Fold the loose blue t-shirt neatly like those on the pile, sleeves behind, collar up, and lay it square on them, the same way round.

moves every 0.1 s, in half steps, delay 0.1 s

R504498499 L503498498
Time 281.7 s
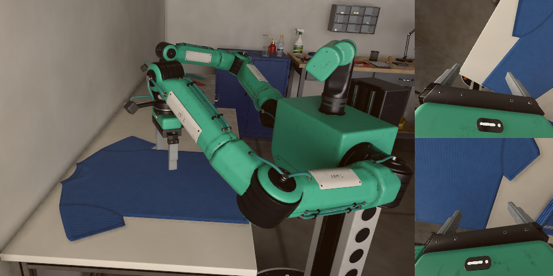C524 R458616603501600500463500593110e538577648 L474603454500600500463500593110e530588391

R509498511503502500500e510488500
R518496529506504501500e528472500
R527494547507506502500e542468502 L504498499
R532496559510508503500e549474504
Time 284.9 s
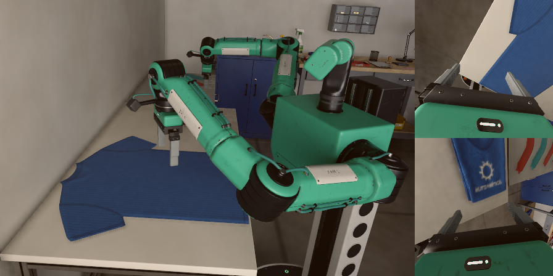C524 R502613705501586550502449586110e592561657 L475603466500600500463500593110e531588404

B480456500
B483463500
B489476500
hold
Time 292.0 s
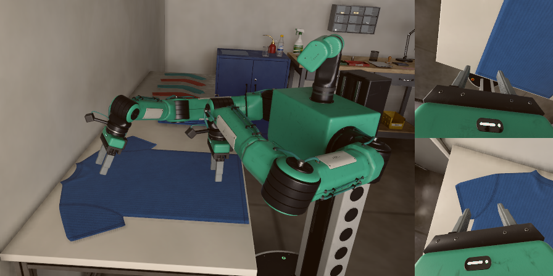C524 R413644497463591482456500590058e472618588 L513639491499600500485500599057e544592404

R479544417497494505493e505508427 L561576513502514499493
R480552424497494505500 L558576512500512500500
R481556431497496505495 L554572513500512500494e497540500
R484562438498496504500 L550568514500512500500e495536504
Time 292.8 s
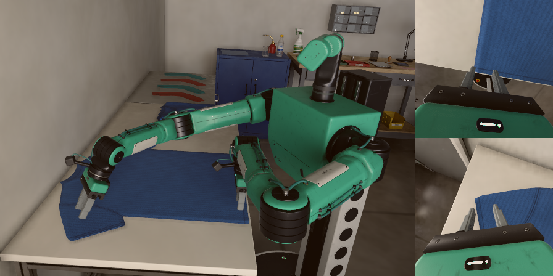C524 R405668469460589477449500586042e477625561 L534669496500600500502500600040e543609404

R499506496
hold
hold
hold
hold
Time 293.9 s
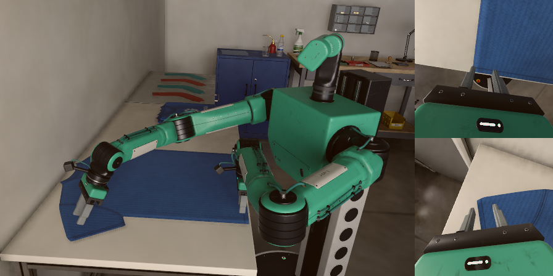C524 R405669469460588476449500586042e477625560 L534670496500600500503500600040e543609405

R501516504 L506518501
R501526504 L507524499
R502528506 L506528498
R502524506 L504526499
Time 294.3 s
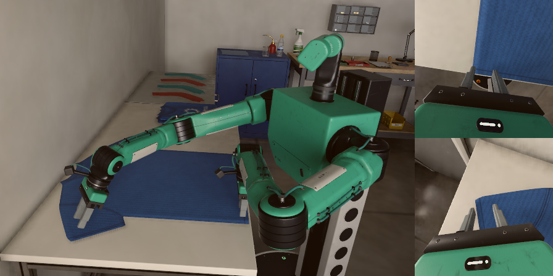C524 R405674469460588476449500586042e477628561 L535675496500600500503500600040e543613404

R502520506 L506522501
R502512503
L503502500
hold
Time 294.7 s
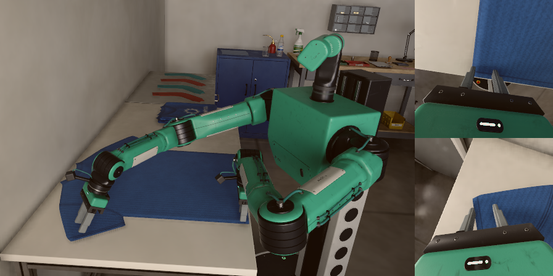C524 R405678470460588476449500586042e478630561 L535678496500600500503500600040e543615404

hold
R501498502 L501502502
R501502502 L501504502
hold
hold
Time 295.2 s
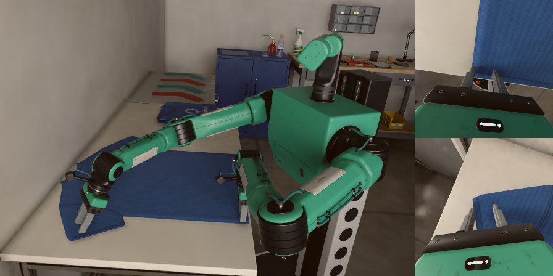C524 R405678470460588476449500586042e478630561 L535679496500600500503500600040e543615404

hold
R501498502 L503502500
R501502502
L501502502
hold
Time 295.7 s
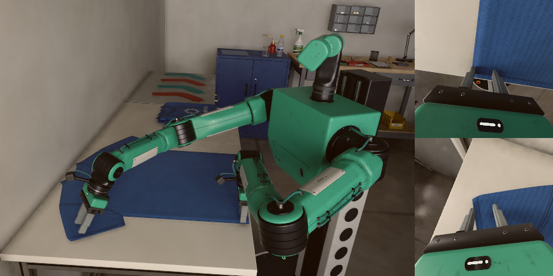C524 R405679470460588476449500586042e478630561 L536680496500600500503500600040e543616404

hold
hold
R504500502 L502500499
R502502503 L502502499
R501502502 L501502502
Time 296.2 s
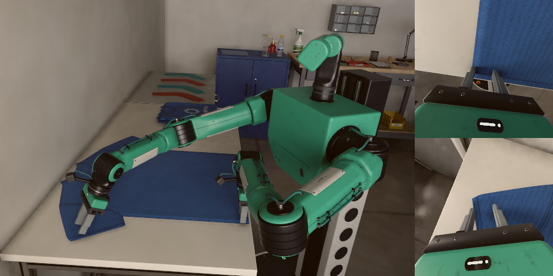C524 R405679470460588476449500586042e478630561 L535680495500600500503500600040e544616404

hold
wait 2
L501502502
R501502502 L501504502
hold
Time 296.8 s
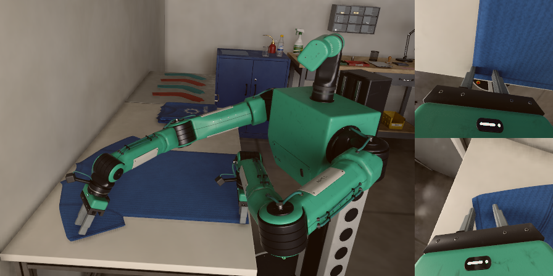C524 R405679470460588476449500586042e478631561 L535680496500600500503500600040e544616404

hold
hold
R504500502
R504502502
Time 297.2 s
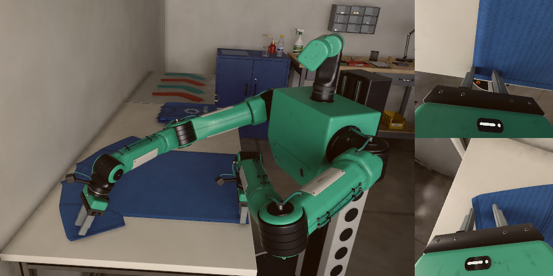C524 R405680470460588476449500586042e478631561 L535680496500600500503500600040e544616404

hold
hold
R501498502
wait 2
R501500502
R501502502
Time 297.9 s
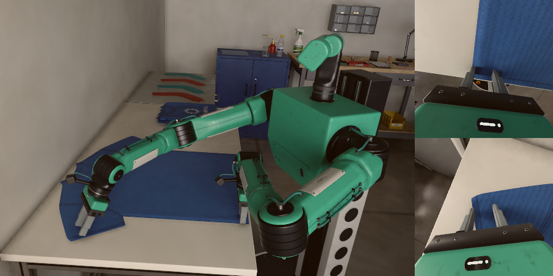C524 R405681470460588476449500586042e478631561 L535680496500600500503500600040e544616404

hold
hold
R503498500
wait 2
R501500502
R501502502
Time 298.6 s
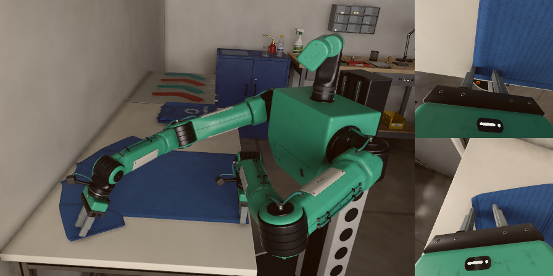C524 R405681470460588476449500586042e478631561 L535680496500600500503500600040e544616404

hold
hold
hold
R501502502
R501504502
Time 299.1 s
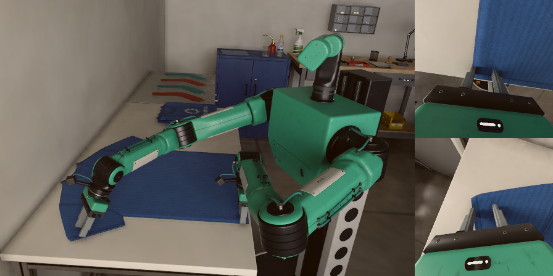C524 R405682470460588476449500586042e478632561 L535680496500600500503500600040e544616404

hold
hold
R501502504500500500490 L502502503500500500490
R499502506500500500490 L502502506500500500490
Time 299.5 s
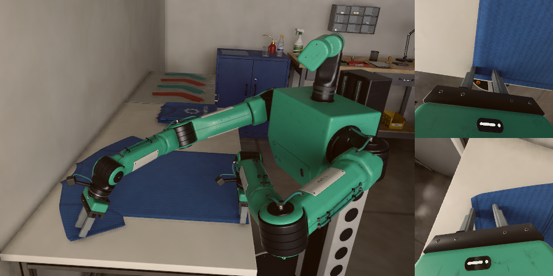C524 R405682470460588476449500586042e478632561 L535680496500600500503500600031e544616404

R499502508500500500490 L501502507500500500495
R497502510 L501502507500500500490
R497502510 L501502507
R496502508 L503502507499500498490
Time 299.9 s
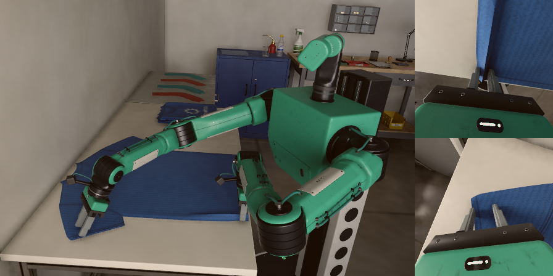C524 R404682471459588476449500586032e478632562 L535680497500600500503500600020e543617405

R498502507500502500490 L503502507499500498490
R497502510500502500490 L501504507500500500497
R499502508502500499490 L501504507
R498502507502500499490 L503502507
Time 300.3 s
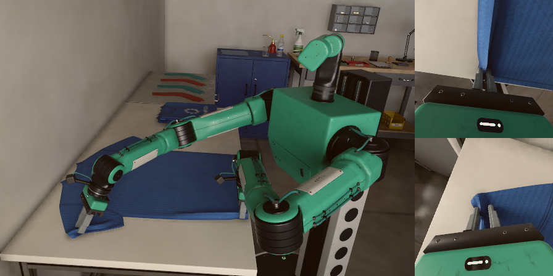C524 R403682473460588476449500586012e478632563 L535680498500600500503500600006e541617407

R498502507500500500494 L503502507
R496502508500500500494 L502504509
hold
hold
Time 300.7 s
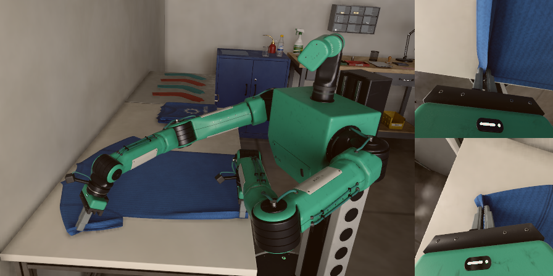C524 R403682473460588476449500586004e478632563 L535680500500600500503500600006e541617408

hold
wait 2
R501488504499502498500 L501498502499500498500
R502476506497506500500 L501492502
R502464506496508498500 L502488503497500500500
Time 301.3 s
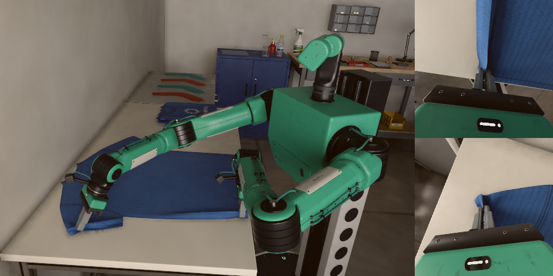C524 R403681474460588476450501587004e477631564 L535680500501600500503500600006e540617408

R503458507496506498500 L504486505497500500500
R503456513496508498500e492480509 L502484506496500498500e486482508
R502458516495508497500e490480513 L502482506
R502454516495508497500 L501482507496500498500
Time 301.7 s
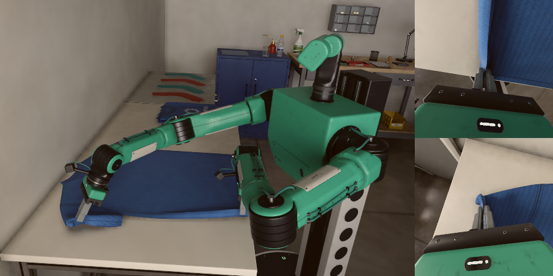C524 R403672476460588476456504590004e475628568 L535677500501600497503503600006e538614410

R502452519495510497500 L502482509496498498500
R503450526495510497500 L503480510496498498500
R503452533493510495500 L503480513496500498500
R502450542493510495500 L502480516496500498500
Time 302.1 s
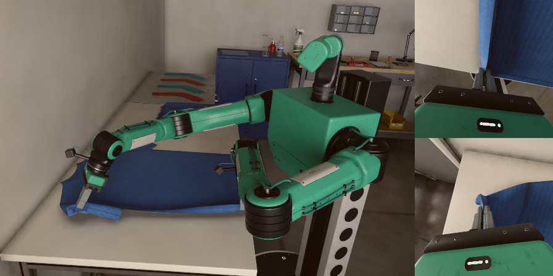C524 R403662480461588475462510592004e474625573 L536673502503600495502505600006e535611414

R503452546495512497500 L502480519496500498500
R503452552493512495500 L502480519496500498500
R504454556493512495500 L502482522496500498500
R503458562493512495500 L502482524495500497500
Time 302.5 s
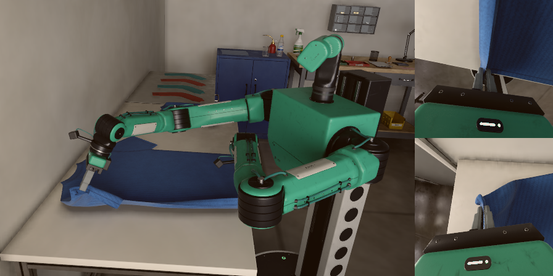C524 R403652491461588474471515594004e472623584 L536669506504600492502508600006e531608420

R504462566493512495500e498490555 L503482526495500497500
R503466572493512495500e502492563 L504484527496500498500
R503468574493512495500 L502486529494498499500
R504476576493514495500 L504488530496498498500
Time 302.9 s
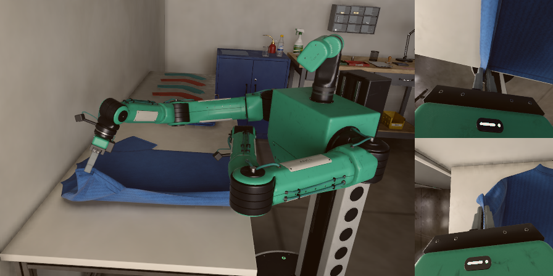C524 R403644506462588473481521596004e472621597 L536666512506599488502512599006e527606428

R504480579492514496500 L504490530496500498500
R505488580493512495500 L504494530495500497500
R505494580493512495500 L502496532495500497500
R504500579493514495500e518506565 L502498532496500498500
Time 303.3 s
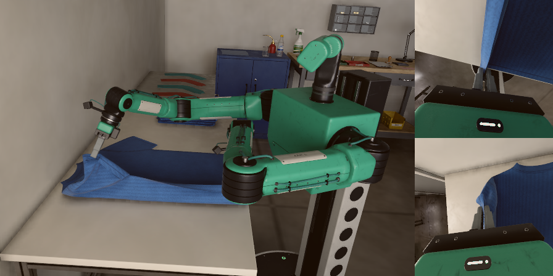C524 R404641523462588471491527596004e475623612 L536664519509598484502516599006e523605437

R504504579493514495500 L504498530496500498500
R504508576492512493500 L504500527496500498500
R505512573493512495500 L503502526496500498500
R505520570493512495500 L503504526496500498500
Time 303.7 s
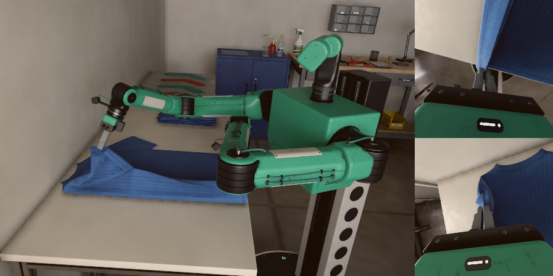C524 R404642541463588470502533594004e481625627 L536664526510598481502519598006e520605446

R504526566492512496500 L503506526496498498500
R502530560492512496500 L504510525496498498500
R504532556493512495500 L505512522496500498500
R503534549493512495500 L504512517496500498500
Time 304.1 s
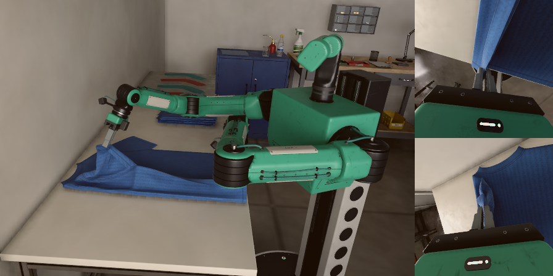C524 R405649555463587468512538592004e487629638 L536666532512597477502523597006e518606454

R504538543493512495500e522506534 L502512516496500498500
R503540539495510497500 L502512516496500498500
R503542536495510497500 L503514513496500498500
R503540526495510497500 L502514509496500498500
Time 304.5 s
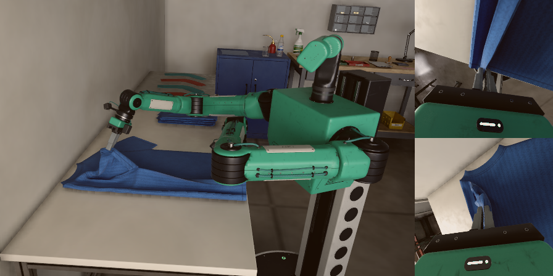C524 R405658565463587468521542588004e492631645 L536669536514596474502526597006e517608459

R502540519495510497500 L502514506497500500500
R503538513495510497500 L504512505497500500500
R503538513495510497500 L502514503497500500500
R502536512496508498500 L502512503497500500500
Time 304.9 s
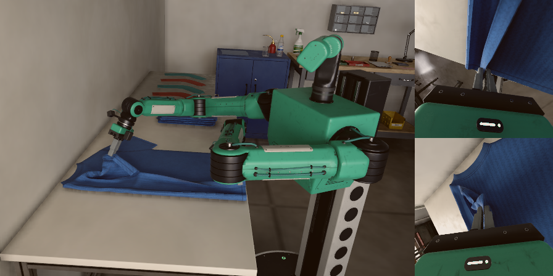C524 R405667569463587467529545585004e495634648 L537672537515595471503529596006e517609462

R502534509496506498500 L502512503496500498500
R502530503496506498500 L501512502
R503526500498506497500 L503510500
R503514500499504498500
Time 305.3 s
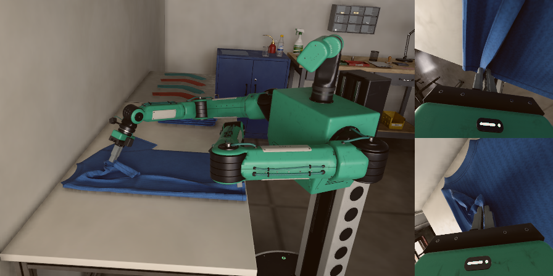C524 R405675571463586466534547582004e497636648 L536675538516594469503531595006e517611464

hold
hold
hold
hold
L502500499499498498500
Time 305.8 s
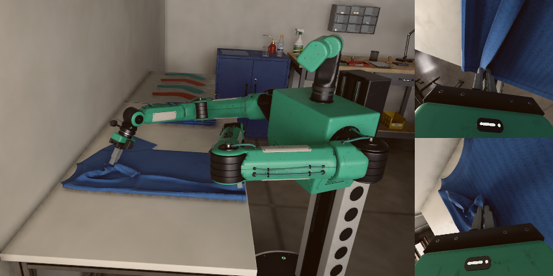C524 R405676571463586466535547581004e497636649 L537676538516594469503531595006e517611464

R502496496
L502498499500500500500
hold
hold
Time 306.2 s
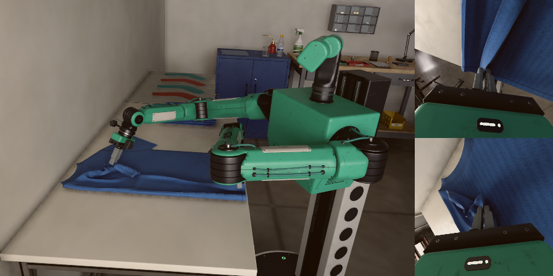C524 R405676571463586466535547581004e497636648 L536676538517594469503531595006e517611464

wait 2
R503504495 L502504496
R502508493500500500513 L503508495500500500511
R503504500 L503504500
R503498510500500500524 L502498509500500500528
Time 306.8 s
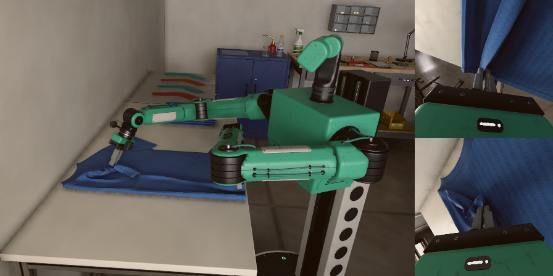C524 R405678570463586466535547581017e497637648 L537677537517594469503531595015e517612464

R505494516 L504496515
R509492521 L504494517
R513492526 L503494520
R515492532 L503494523
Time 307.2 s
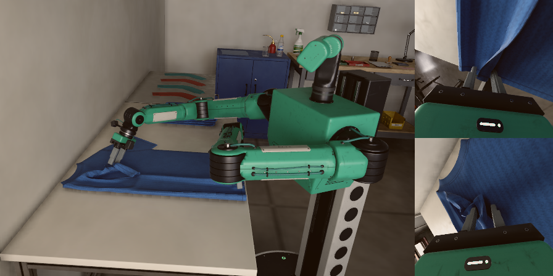C524 R406677574463586466536547581034e499636652 L537676541517594469503531595034e517612467

R516490539 L503490526
R515484542 L502484529
R515470534 L502472524
R513454526 L504460515
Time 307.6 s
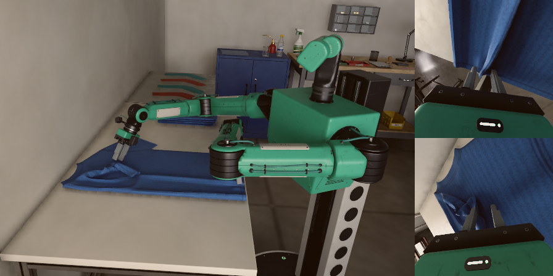C524 R409675583463586466536547581034e504632658 L537674547517593469503531595034e517610473

R510438513 L503446500
R504424499e490476497 L503436488e503442490
R495418484 L500436474e503424478
R488422476 L501444469e504440473
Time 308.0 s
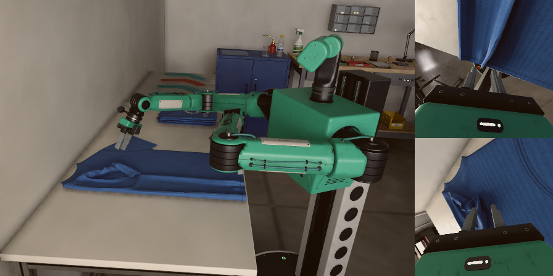C524 R410660585463586466535547581034e502627658 L537661546517594469503531595034e517599471

R492454483 L501468479
R498484494 L502488493
hold
R503498500
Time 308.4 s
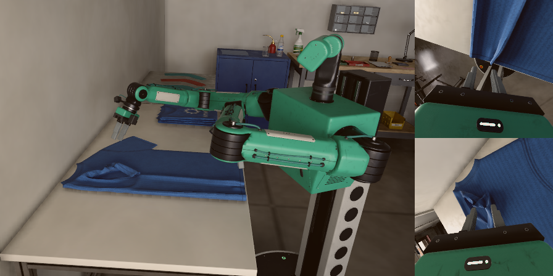C524 R408653582463587466536547581034e500626656 L537656543517594469503531595034e517595468

hold
hold
L503500495
R503498498
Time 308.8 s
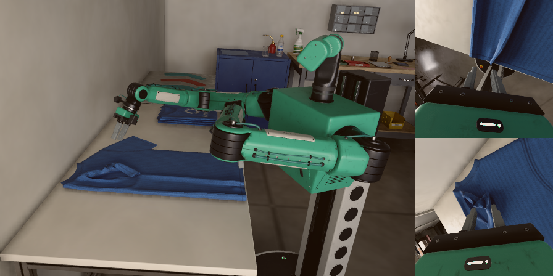C524 R408653582463586466536547581034e500626656 L537656543517594469503531595034e517595468

hold
hold
hold
R507498489505494496505 L503500495504500502500
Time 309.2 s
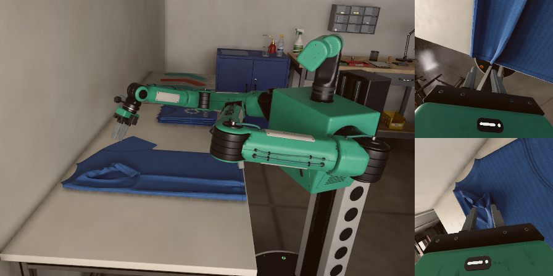C524 R408653582463586466536547581034e500626656 L537656543517594469503531595034e517595468

R511496478509490493513 L503502488507500502503
R512496470513488490500 L502504483508500504500
R515498468516484488509 L501506482509502505500
R518498465517482486500 L501506482511502504500
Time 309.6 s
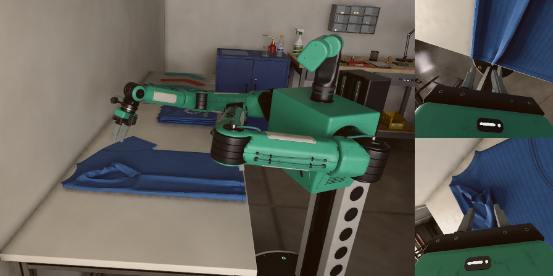C524 R410653576473592471530537588056e494627649 L537657539514596475503525597037e518596462

R518498462519482485508 L501506482512500503504
R517496461519482485500 L502506480514500504500
R517496461518482483508 L501506479512502506500
R517496463516484485500 L501506482511502504500
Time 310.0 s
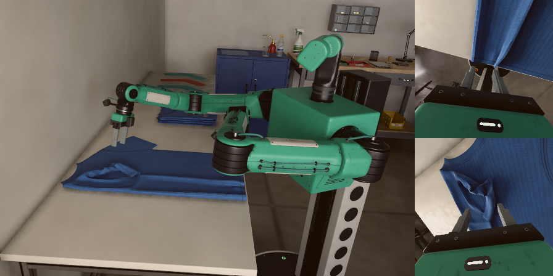C524 R414653568488597481521521595072e486625638 L536659535511598484503516599041e519598453

R516496469516484488505 L500504484510500503503
R514496473514486489500 L502504486508500504500
R513496477513488490500 L501504489508500504500
R507498487 L502502493
